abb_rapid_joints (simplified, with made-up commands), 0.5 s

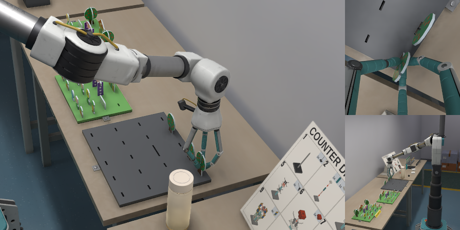R joints 59 41 -79 53 77 -68 18, 633 -463 36, 0 0 -100, 99 -10 0, 4, tips 0 -10 200, 7 4 200, -7 4 200. Torso joints 467. Base. Camera -99 -1442 1124, 43 67 -60, 86 -50 5
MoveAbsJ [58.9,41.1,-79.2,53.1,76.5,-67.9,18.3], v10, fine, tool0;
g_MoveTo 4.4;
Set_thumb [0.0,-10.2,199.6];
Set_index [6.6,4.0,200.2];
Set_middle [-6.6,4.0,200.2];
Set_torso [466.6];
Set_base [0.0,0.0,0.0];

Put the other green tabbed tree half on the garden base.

MoveAbsJ [62.8,47.8,-79.7,68.2,76.1,-73.9,26.6], v150, fine, tool0;
g_MoveTo 42.5;
Set_thumb [0.0,18.5,185.5];
Set_index [-28.8,-16.7,178.6];
Set_middle [28.9,-16.7,178.5];
Set_torso [467.5];
